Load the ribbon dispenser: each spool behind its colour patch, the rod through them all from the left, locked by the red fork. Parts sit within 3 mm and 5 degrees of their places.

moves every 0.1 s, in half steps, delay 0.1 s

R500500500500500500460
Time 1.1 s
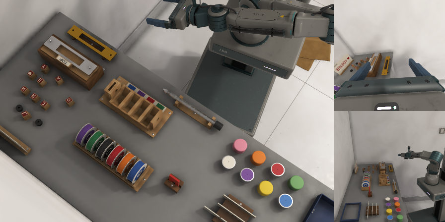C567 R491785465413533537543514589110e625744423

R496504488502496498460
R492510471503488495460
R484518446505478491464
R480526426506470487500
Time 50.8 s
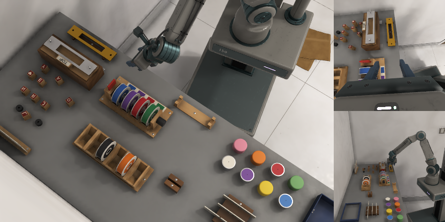C567 R472815435451580534557500582057e545719472

done
